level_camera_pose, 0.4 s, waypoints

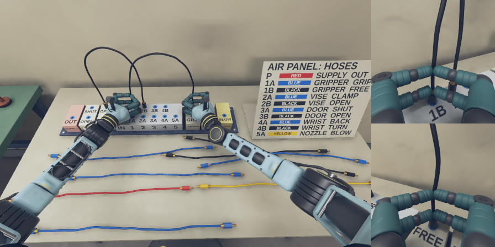R 22 540 528, -44 6 90, 90 -3 44, 0, tips 19 -6 109, 19 7 109, -19 7 109, -19 -7 109. L -211 539 522, 40 9 91, 92 2 -40, 0, tips 19 8 109, 19 -8 109, -19 -9 109, -19 8 109. Base. Head 0 54. Camera 645, 0 81 59, 100 0 0
R505635382456506590590497544000t500500500i500500500m500500500r500500500 L447635380540509591592502460000t500500500i500500500m500500500r500500500 B500500500 E500500

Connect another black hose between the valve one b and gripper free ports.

R506635382456506590590498544000t500516484i500477474m500478475r500522474 L447635382540509591592502460000t500497498i500504497m500505497r500496498
